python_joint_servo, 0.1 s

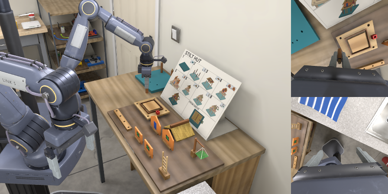R joints 23 -12 2 96 -18 88 9, 290 -403 303, 0 0 -100, -50 -87 0, 110. L joints 20 21 12 100 -29 60 6, 444 322 116, 0 0 -100, 1 -100 0, 14. Torso joints 574. Base. Camera 511 -907 827, -5 84 -54, 100 6 0
right.servo_j([0.399, -0.204, 0.042, 1.674, -0.319, 1.542, 0.156])
right.gripper.move(0.110)
left.servo_j([0.352, 0.369, 0.217, 1.738, -0.500, 1.045, 0.111])
left.gripper.move(0.014)
torso.move(0.574)
base.move(0.000, 0.000, 0.000)

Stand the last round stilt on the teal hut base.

right.servo_j([0.399, -0.204, 0.043, 1.674, -0.320, 1.542, 0.157])
left.servo_j([0.467, 0.416, 0.228, 1.614, -0.496, 1.072, -0.018])
left.gripper.move(0.000)
